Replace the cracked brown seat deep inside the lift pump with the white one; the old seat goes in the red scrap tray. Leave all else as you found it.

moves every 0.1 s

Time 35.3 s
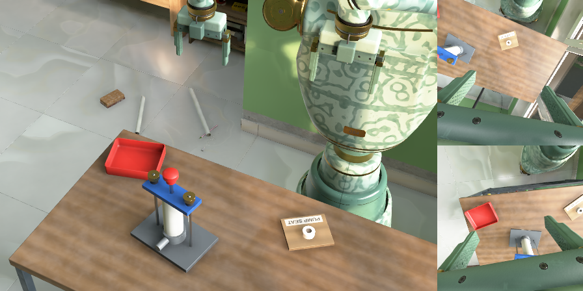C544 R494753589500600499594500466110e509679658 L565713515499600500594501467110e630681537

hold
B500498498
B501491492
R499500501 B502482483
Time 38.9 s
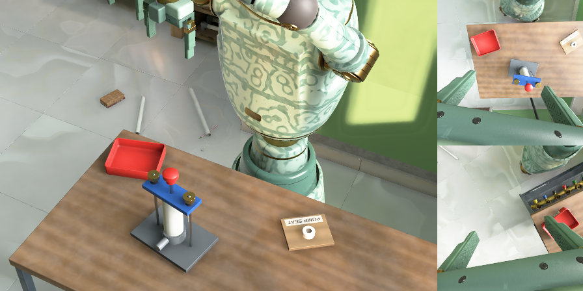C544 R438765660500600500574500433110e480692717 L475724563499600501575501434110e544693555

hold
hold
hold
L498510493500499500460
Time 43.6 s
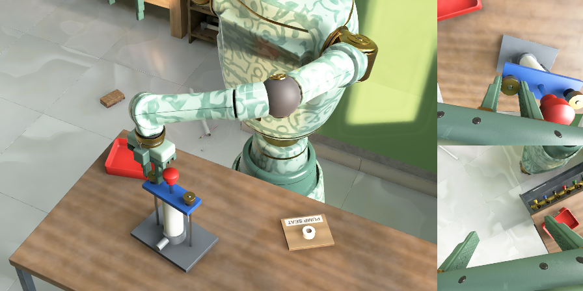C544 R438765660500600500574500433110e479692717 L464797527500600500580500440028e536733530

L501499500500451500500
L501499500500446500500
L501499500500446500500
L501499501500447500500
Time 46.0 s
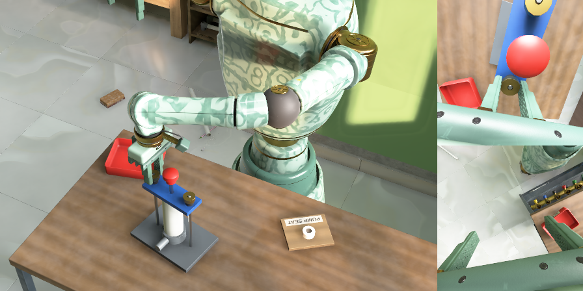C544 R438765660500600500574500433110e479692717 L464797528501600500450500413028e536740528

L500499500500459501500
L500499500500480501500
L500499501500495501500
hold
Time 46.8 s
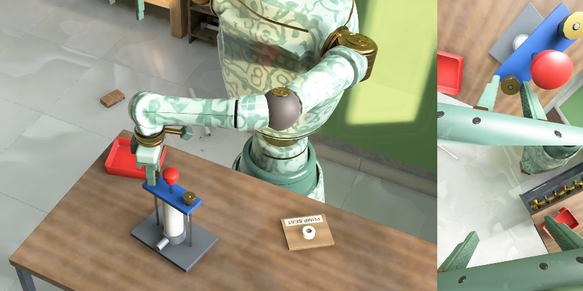C544 R438765660500600500574500433110e479691717 L464797528500600500486500401035e536741528

hold
L501500500500512500500
L501500501500534499500
L501499501499549499500
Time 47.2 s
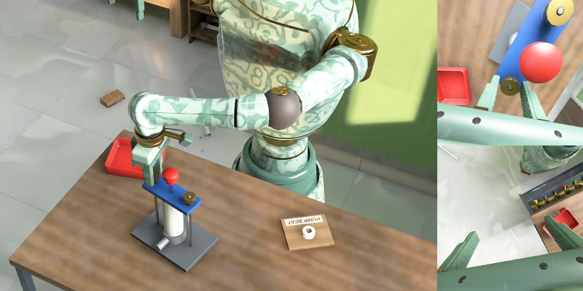C544 R438765660500600500574500433110e479692717 L464797528500600500454500411035e536740528

L500499501500554500500
L501499499500555500500
L501499500500554500500
L500500500500554500500
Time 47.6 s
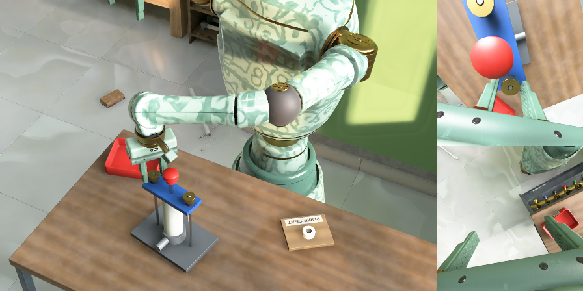C544 R438765660500600500574500433110e479692717 L464797528500600500404500473035e536738528

L500500500500555500500
L501499500500555500500
L501499500499555500500
L500499500499555500500
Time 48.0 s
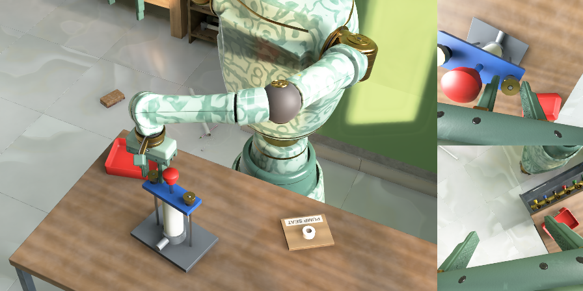C544 R438765660500600500574500433110e479692717 L464797527500600499415500553035e536736529

L500500501500554500500
L500500501500554500500
L500499500500554500500
L501499500500555500500
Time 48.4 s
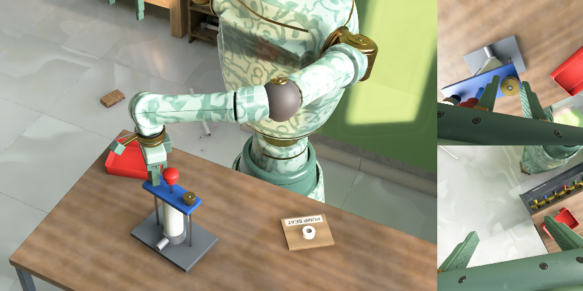C544 R438765660500600500574500433110e479692717 L464797528500600500470500595035e536735529

L501499500500555500500
L500500500500554500500
L500500500500555500500
L500500500499555500500
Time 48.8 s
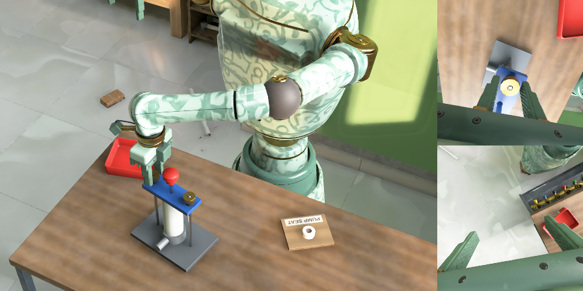C544 R438765660500600500574500433110e479692717 L464797527500600500559500581035e536734529

L500499501499555500500
L501499501500554499500
L501499500500554499500
L500500500500555500500
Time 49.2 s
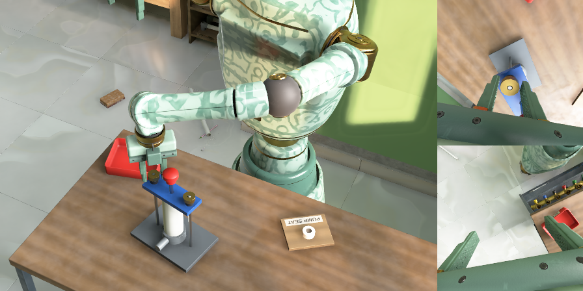C544 R438765660500600500574500433110e479692717 L464797527500600500599500513035e536733530

L500500500500555500500
L501499500500555500500
L500499501500554500500
L500500500499552500500
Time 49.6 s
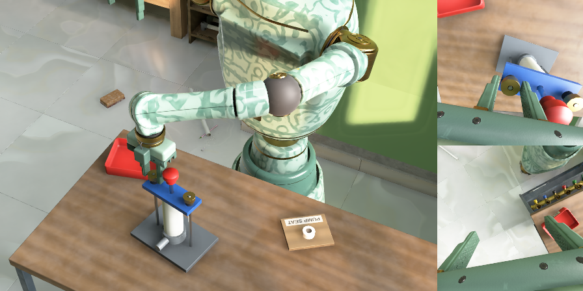C544 R438765660500600500574500433110e479692717 L464797528500600500577500436035e536732530

L501500500499542499500e499495503
L501499500500523499500e497492505
L500499500500507500500
hold
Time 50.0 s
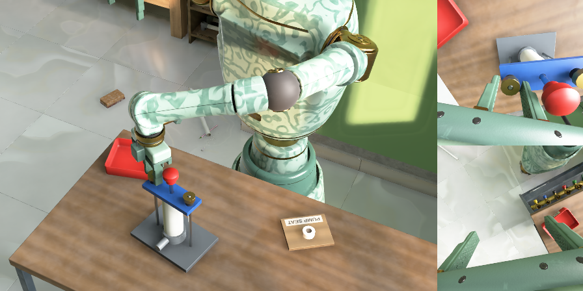C544 R438765660500600500574500433110e479692717 L464797528500600499554500416035e535730531

L501500500500500500500
hold
L500500501500500500490
hold
hold
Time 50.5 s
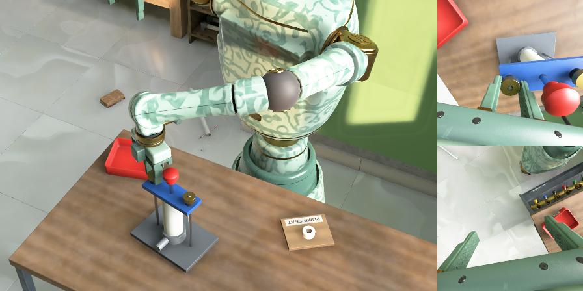C544 R438765660500600500574500433110e479692717 L464797528500600500554500416029e535730531

hold
L501499500500497500495
L501499500500479500500
L501499500500458500500
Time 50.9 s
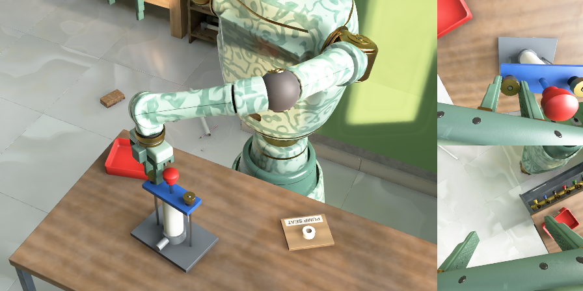C544 R438765660500600500574500433110e480692717 L464797528500600500571499430029e535730531

L500499500500448501500
L500499500500446501500
L500499500500446501500
L501499500500445501500
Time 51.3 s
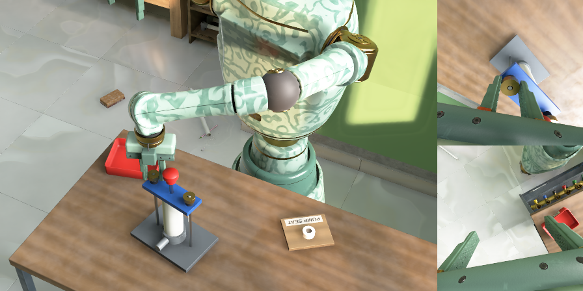C544 R438765660500600500574500433110e480692717 L464797528500600499600500493029e535730531

L501499500500445501500e501497500
L501499500500446501500
L501499500500446501500
L501499500500446501500
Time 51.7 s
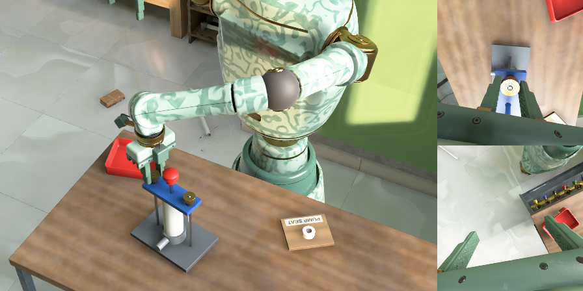C544 R438765660500600500574500433110e480692717 L464797528500600500566500575029e535730531

L501499500500445501500
L501499500500444501500
L501499500500445500500
L501499500500446500500
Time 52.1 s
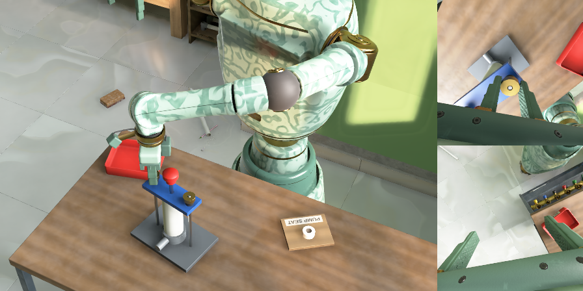C544 R438765660500600500574500433110e480692717 L464797527500600500500500600029e535730531

L501499500500446500500
L501499500500446500500
L501499500500445501500
L501499500500445501500
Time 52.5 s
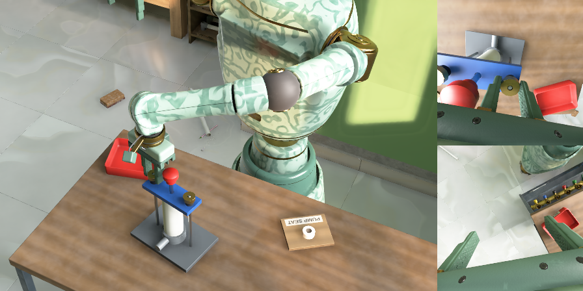C544 R438765660500600500574500433110e480692717 L464797527500600499420500560029e535730531

L501499500500446500500
L501499501501446500500
L501499501501446501500
L501499501500445501500e500498500
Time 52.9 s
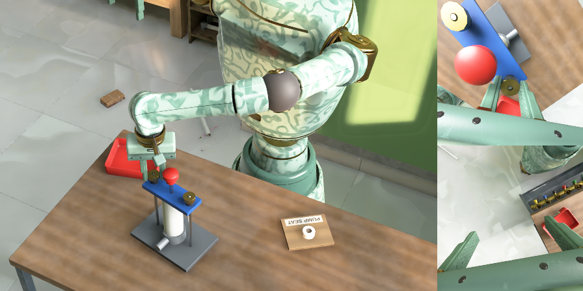C544 R438765660500600500574500433110e480692717 L464797527500600500400500493029e536730531

L501499500500445500500
L501499500500446500500
L501499500500446500500
L501499500500445501500
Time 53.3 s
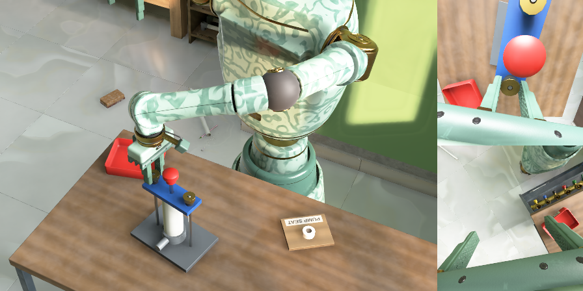C544 R438765660500600500574500433110e479691717 L464797527500600500446500416029e535730531

L501499501500445501500
L501499500500448500500
L501499500500466500500
hold
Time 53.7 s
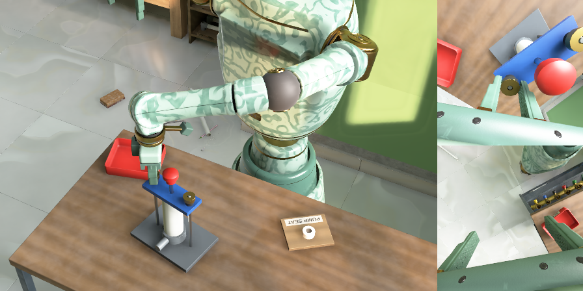C544 R438765660500600500574500433110e479691717 L464797527500600499503499400029e535730531

hold
L501499500500500500500
L501499500500500500510
L501499500500500500506
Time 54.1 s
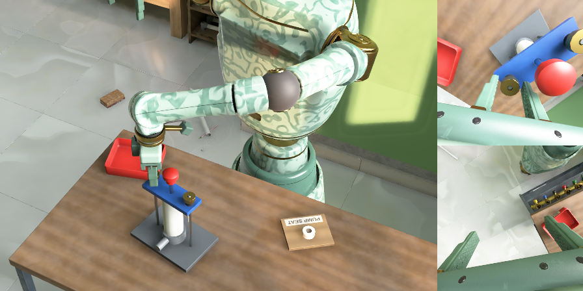C544 R438765660500600500574500433110e479691717 L464797527500600499505499400039e535730531

L500499501500502500500
L500500501500521500500
L500500501500542500500
L500500500500552500500
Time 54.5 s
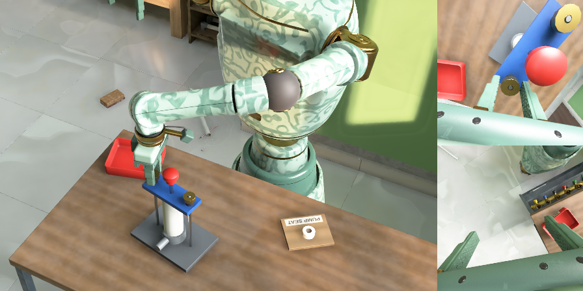C544 R438765660500600500574500433110e479691717 L464797528500600500464500407035e536730531

L501499500500554500500
L501499500500555500500
L500499500499555500500
L500500500499554499500
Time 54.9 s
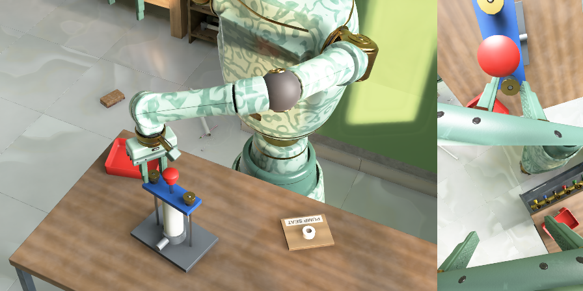C544 R438765660500600500574500433110e479691717 L464797528500600500407500463035e536730531

L500500500500555499500
L500500500500555500500
L501499501500554500500
L501499500500554500500
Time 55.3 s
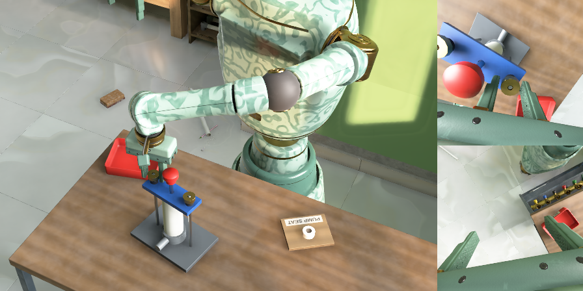C544 R438765660500600500574500433110e479691717 L464797528500600500410500543035e535730531

L500499500500555500500
L500500500499554500500
L500500500499554500500
L501499500500554500500
